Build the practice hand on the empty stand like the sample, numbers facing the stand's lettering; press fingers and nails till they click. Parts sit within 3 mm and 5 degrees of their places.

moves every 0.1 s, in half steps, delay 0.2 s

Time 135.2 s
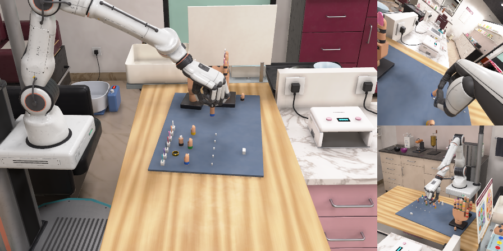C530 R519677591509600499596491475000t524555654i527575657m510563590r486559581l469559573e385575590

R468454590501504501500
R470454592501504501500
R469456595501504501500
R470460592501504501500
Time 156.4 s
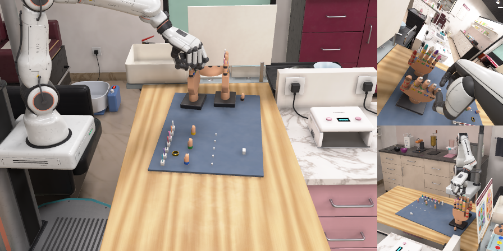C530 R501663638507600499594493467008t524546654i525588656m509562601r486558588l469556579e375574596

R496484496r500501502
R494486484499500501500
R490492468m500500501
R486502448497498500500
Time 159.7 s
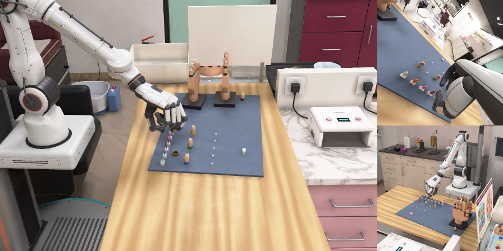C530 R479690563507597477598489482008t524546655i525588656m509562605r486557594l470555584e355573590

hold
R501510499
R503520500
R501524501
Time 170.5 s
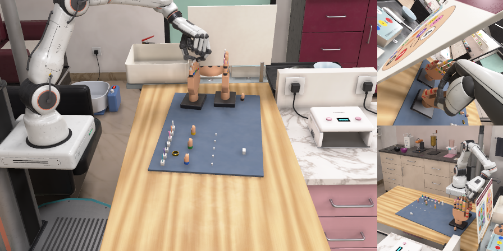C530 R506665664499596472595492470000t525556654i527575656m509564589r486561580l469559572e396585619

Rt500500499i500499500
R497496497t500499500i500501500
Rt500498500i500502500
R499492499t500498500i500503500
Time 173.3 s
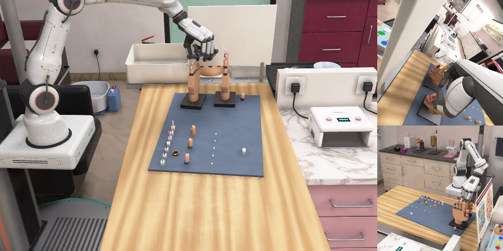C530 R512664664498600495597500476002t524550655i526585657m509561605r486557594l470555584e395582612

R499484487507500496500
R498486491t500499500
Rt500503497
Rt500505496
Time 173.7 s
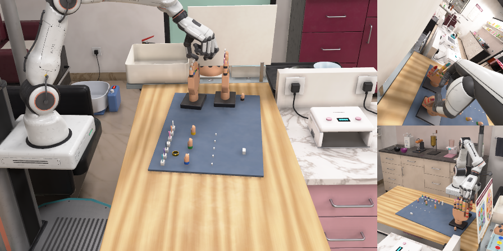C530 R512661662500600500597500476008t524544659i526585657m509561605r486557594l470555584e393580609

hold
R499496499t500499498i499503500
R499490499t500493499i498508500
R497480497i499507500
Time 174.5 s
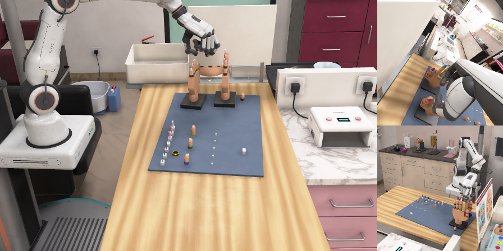C530 R512656661501600500597499476014t524541655i525592657m509562606r486557594l470555584e391579608

R490484423
R488502409499502499500
R486516400499502496500
R484524401499500496500
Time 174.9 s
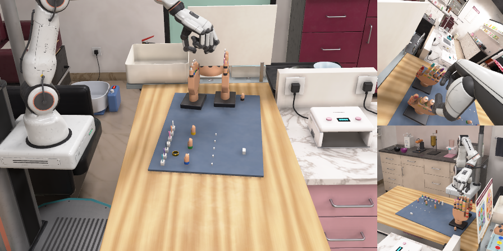C530 R511650648502600500597498476015t524541655i525592657m509562606r486557594l470555584e386576602

R487534402499500496500
R487540404
R488544406497502497500
R487544407496502496500
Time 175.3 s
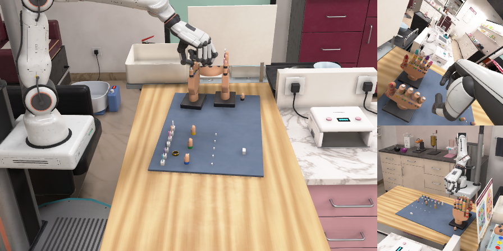C530 R508657627505600500597495476015t524541655i525592657m509562606r486557594l470555584e376574594

R486548410
R488552412499500496500
R489556413499500496500
R489558416497502497500
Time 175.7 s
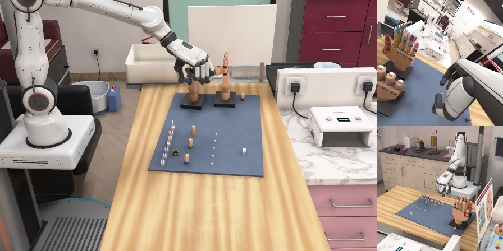C530 R505667607507600499597493476015t524541655i525592657m509562606r486557594l470555584e371573591

R488558424497502497500
R491558436
R493552450499500496500
R495544461
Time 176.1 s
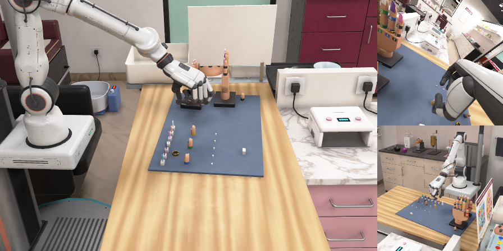C530 R503680590509600498596490475015t524541655i525592657m509562606r486557594l470555584e370573589

R497530479
R498518491
R497508497
R499500499499502499500
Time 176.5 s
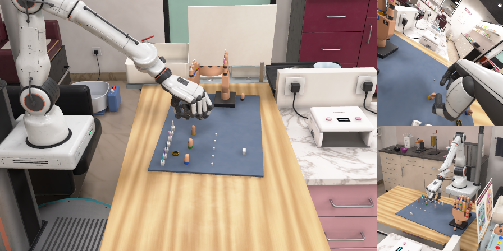C530 R502689583511599499596489476015t524541655i525592657m509562606r486557594l470555584e374573589

R500498497
hold
hold
hold
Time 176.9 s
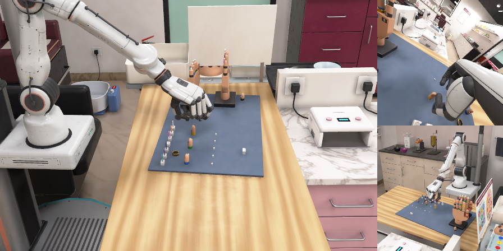C530 R502690583511599498596488475015t524541655i525592657m509562606r486557594l470555584e374573589

hold
hold
hold
R499500501
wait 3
R499510499
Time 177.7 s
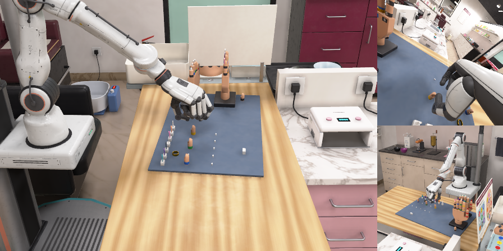C530 R502690583511599498596488475015t524541655i525592657m509562606r486557594l470555584e375573589

R500520500
R500522500
R499518501
R497520500
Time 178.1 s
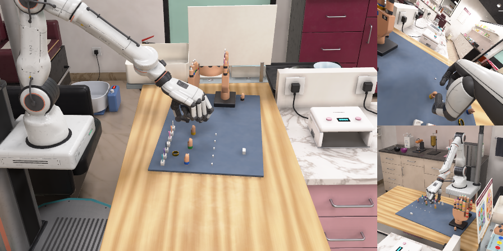C530 R502692583511599498596489475015t524541655i525592657m509562606r486557594l470555584e376573589

R499520499
R499518499
R499512499
R497506500
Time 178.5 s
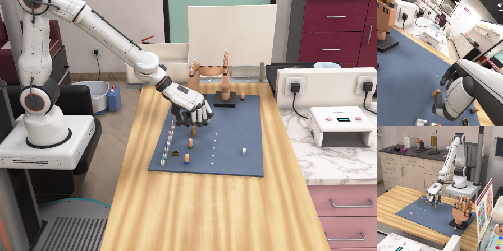C530 R502697583511599498596489475015t524541655i525592657m509562606r486557594l470555584e379574589

hold
hold
hold
Rt500506500i500497500
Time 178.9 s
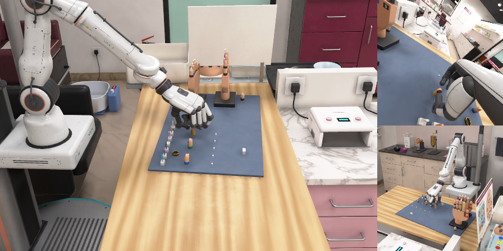C530 R502699583511599498596489475015t524541655i525592657m509562606r486557594l470555584e380574589

Rt500508500i500494500
hold
Rt501502500i501494499
Ri501494499
Rt500501500i500494500
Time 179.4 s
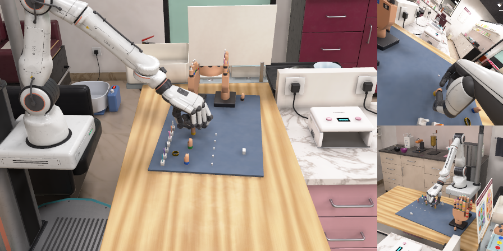C530 R502699583511599498596489475005t524548655i525588657m509561605r486557594l470555584e380574589

Rt500503500i500495500
Rt500504500i501495500
Rt500504500i501494500
Rt500499499i500499499
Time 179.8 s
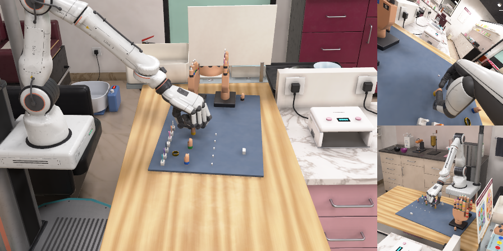C530 R502699583511599498596489475001t524549655i526581657m509561605r486557594l470555584e380574589

Rt500503498i500496497m500500498r500500498l500500499
R499500499t501508496i501493495m500500495r500500496l500500496
R499498499t501511495i502490495r500500496l501501496
R499490499m500500495r500500496l501501496
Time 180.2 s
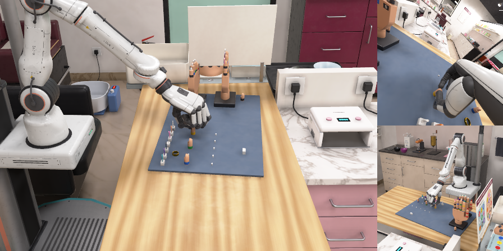C530 R502699583511599498596489475000t524550654i526579656m509561605r486557593l470555584e380574589

R500478500t502511495i502490495m500500495r500500496l501501496
R500460503499500501500m500500496r500500496
R498446513m500500496r500501496l500501497
R500432533500502500500m500500496r500501496l500501497
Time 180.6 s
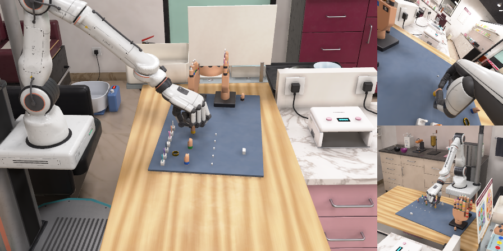C530 R502697583511599498596489475000t524552654i526578656m509562598r486557588l470556579e379574589

R500424551m500500496r499501496l500501497
R501422567501502501500m500501496r499501497l500501497
R502422577501504501500
R503426581m500502498r500502498l500501499
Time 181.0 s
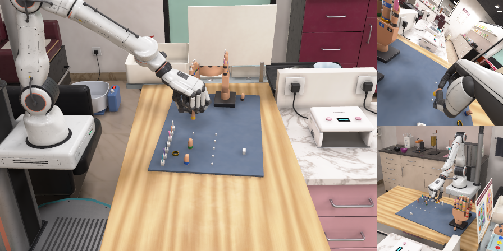C530 R503683589511599497596488474000t525552654i526578656m509562593r486558582l470558575e371573589

R504430585500504500500
R504434588
R504438591501504501500
R503440594501504501500
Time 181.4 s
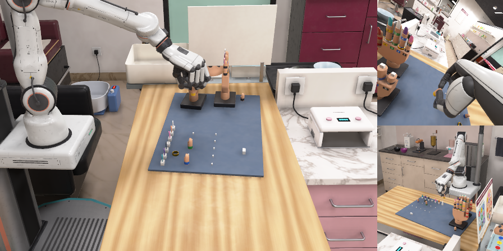C530 R503667607511599497595488471000t525552654i526578656m509564589r486560580l469559573e368572590

R505444595501504501500
R505448595501504501500
R505452595
R503460594500502500500
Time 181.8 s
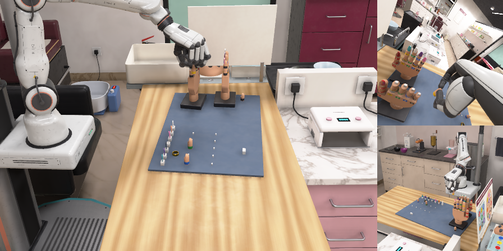C530 R504654627511599496594489468000t525552654i526578656m509564589r486560580l469559573e372573593

R502472587
R502490571503502500500
R501504552503502500500
R500512530
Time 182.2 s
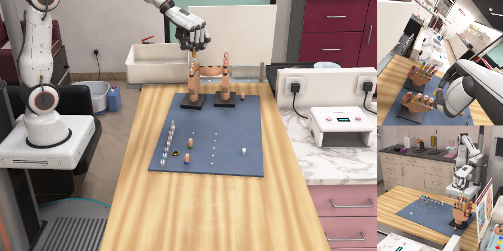C530 R506645648510599495593489466000t525552654i526578656m509564589r486560580l469559573e380575600

R499514511
R500510500
hold
R499498499
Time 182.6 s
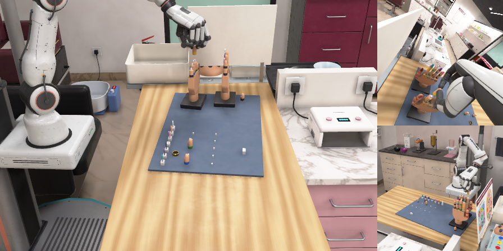C530 R506648656510599496593489465000t525552654i526578656m509564589r486560580l469559573e383576604

hold
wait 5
R499498496
hold
hold
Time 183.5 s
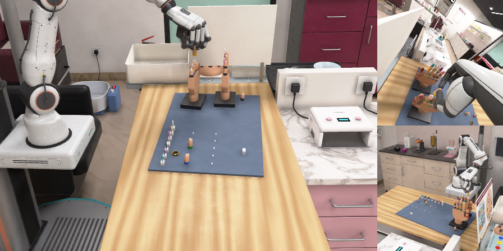C530 R506648656510599496593489465000t525552654i526578656m509564589r486560580l469559573e383576604

hold
R499506499496498501500
R499514499493496501500
R500518500
R499516499
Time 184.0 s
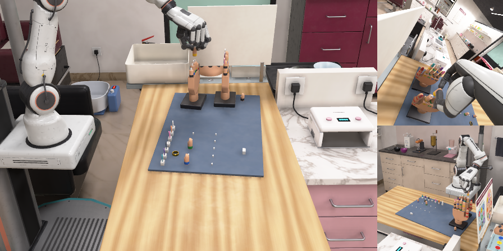C530 R506649656510599494593489466000t525552654i526578656m509564589r486560580l469559573e384576604

R497512497
R499508499
R499504501499500501500
R500504506496500501500
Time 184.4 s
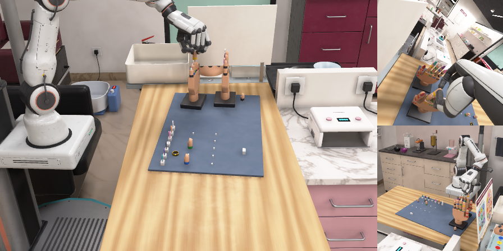C530 R506653656510599493594489467000t525552654i526578656m509564589r486560580l469559573e384576605

R501506507493500501500
R500508506
R499506501497500500500
hold
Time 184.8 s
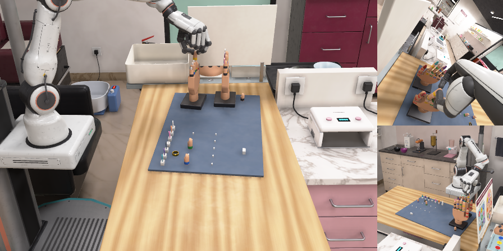C530 R507654657509599490594488467000t525552654i526578656m509564589r486560580l469559573e386577607

hold
R499514501497500503500
R500524503
R499530501
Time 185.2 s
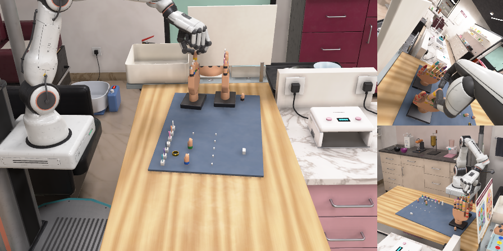C530 R507654657509599489594488467000t525552654i526578656m509564589r486560580l469559573e386578607

R497534497499500501500
R496528496
R497526494
R497518494499502501500
